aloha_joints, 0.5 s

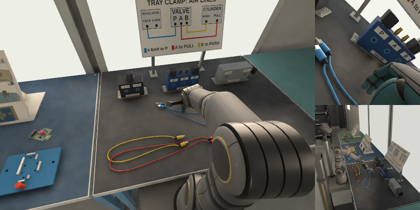R joints 21 -7 11 134 -19 17 27, 429 -69 22, 0 0 -100, 94 -35 0, 29, tips 13 19 104, 18 60 105, 4 60 105. Torso joints 436. Base. Head -12 49. Camera 16 142 555, 64 -14 -75, -21 -98 0
[0.370, -0.128, 0.199, 2.346, -0.323, 0.300, 0.473, 0.36, 0.013, 0.019, 0.104, 0.018, 0.060, 0.105, 0.004, 0.060, 0.105, 0.436, 0.000, 0.000, 0.000, -0.208, 0.854]

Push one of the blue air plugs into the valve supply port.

[0.400, -0.065, 0.356, 2.314, -0.577, 0.316, 0.821, 0.36, 0.013, 0.019, 0.104, 0.018, 0.060, 0.105, 0.004, 0.060, 0.105, 0.436, 0.000, 0.000, 0.000, -0.208, 0.854]
